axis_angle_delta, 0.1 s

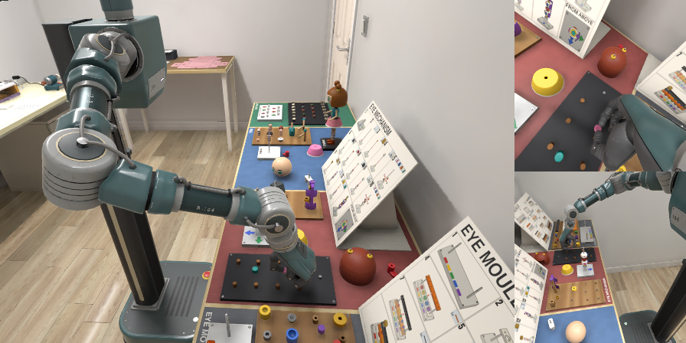R 476 -370 34, -38 12 -92, 93 5 -37, 1, tips 18 34 107, 19 56 108, 7 44 67, -10 42 59, -21 41 54. Base. Camera 473 -872 615, -8 85 -52, 100 8 -4

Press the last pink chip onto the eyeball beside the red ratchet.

position: 0.2 1.9 0.4; rotation: -0.39 0.22 -0.89 9.5; gripper: 0.0; thumb: 0.0 0.4 -0.2; index: 0.0 -0.3 -0.1; middle: 0.0 0.0 0.0; ring: 0.0 0.0 0.0; little: 0.0 0.0 0.0
base: 0.0 0.0 0.0
